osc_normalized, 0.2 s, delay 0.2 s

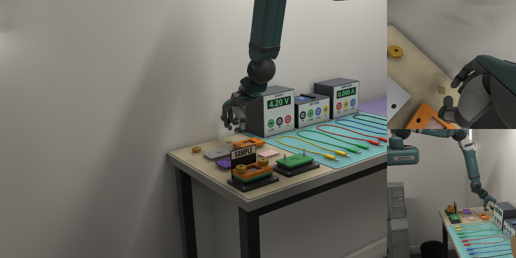R 640 -18 39, 4 0 -100, 100 -6 4, 10, tips 17 29 106, 17 65 108, 6 44 75. Camera -325 759 430, 80 -52 -29, -56 -82 -8

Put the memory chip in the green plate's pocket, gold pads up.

[0.016, -0.003, -0.061, 0.005, 0.008, 0.004, 0.77, 0.000, 0.000, 0.000, 0.000, 0.000, 0.000, 0.000, 0.000, 0.000]
